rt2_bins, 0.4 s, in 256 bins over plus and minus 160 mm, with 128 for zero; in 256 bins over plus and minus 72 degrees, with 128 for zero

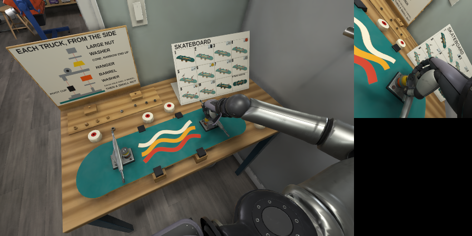R 438 -321 116, 6 -1 -100, 100 0 6, 11, tips 14 22 91, 14 55 92, 5 37 57, -8 35 51. Base. Head -25 52. Camera 118 -35 635, 56 -26 -79, -42 -91 0

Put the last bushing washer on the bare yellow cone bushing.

0 127 128 122 128 128 128 228 128 128 128 128 128 128 128 128 128 128 128 128 128 128 128 128 128
